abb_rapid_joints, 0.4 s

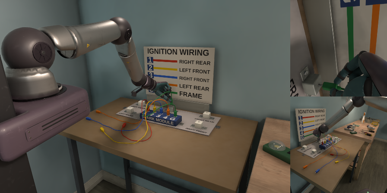R joints 6 85 18 52 62 -38 -113, 793 -94 77, 15 -70 -70, 99 15 6, 1, tips 15 35 124, 16 58 125, 6 45 63, -10 43 56, -22 42 51. Torso joints 881. Base. Camera -294 -489 503, 84 43 -33, 44 -90 -5
MoveAbsJ [6.1,85.4,17.6,52.2,61.6,-38.5,-113.0], vmax, fine, tool0;
g_MoveTo 1.5;
Set_thumb [15.1,35.1,124.1];
Set_index [15.8,58.4,125.1];
Set_middle [6.5,44.8,63.2];
Set_ring [-9.8,43.2,56.4];
Set_little [-21.8,41.8,51.4];
Set_torso [881.1];
Set_base [0.0,0.0,0.0];

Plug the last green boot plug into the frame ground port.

MoveAbsJ [6.1,85.1,16.9,54.1,57.5,-38.9,-106.8], vmax, fine, tool0;
g_MoveTo 0.0;
Set_thumb [17.1,41.1,122.1];
Set_index [16.8,52.4,123.1];
Set_middle [6.5,44.8,64.0];
Set_ring [-9.9,43.4,56.2];
Set_little [-21.4,41.9,51.4];
